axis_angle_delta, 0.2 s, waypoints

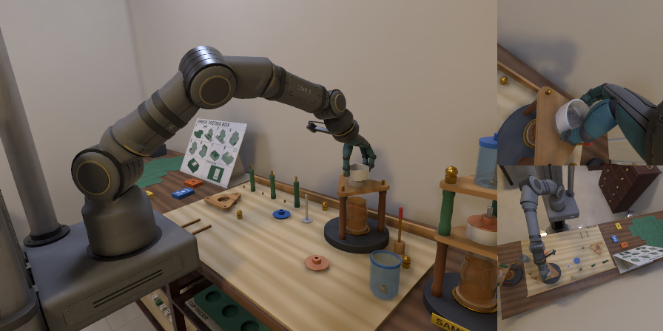R 623 -198 213, 0 -1 -100, 97 -23 0, 52, tips 13 6 105, 17 71 105, 4 71 105. Base. Camera -94 -618 492, 60 74 -30, 76 -65 -8

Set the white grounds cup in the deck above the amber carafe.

position: 0.0 0.0 -0.8; gripper: 3.8; thumb: 0.1 1.4 -0.1; index: -0.1 -0.9 -0.1; middle: 0.0 -0.6 -0.1
base: 0.0 0.0 0.0
